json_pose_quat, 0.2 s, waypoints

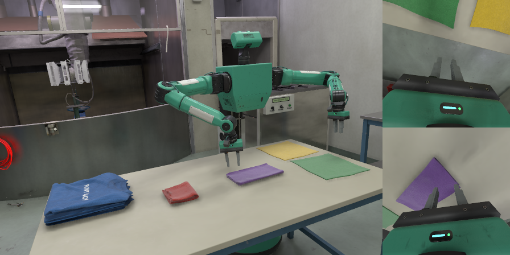R 470 -399 890, 0 10 -100, -57 -82 -8, 40. L 507 345 934, 8 0 -100, -100 5 -8, 24. Base. Camera 1472 -1087 1383, -88 41 -23, 44 89 -7
{"right": {"position": [0.470, -0.399, 0.890], "rotation": [0.046, -0.953, 0.298, 0.015], "gripper": 0.040}, "left": {"position": [0.507, 0.345, 0.934], "rotation": [0.027, -0.690, 0.722, -0.028], "gripper": 0.024}, "base": [0.000, 0.000, 0.000]}

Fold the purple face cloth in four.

{"right": {"position": [0.474, -0.401, 0.880], "rotation": [0.056, -0.973, 0.222, 0.012]}}
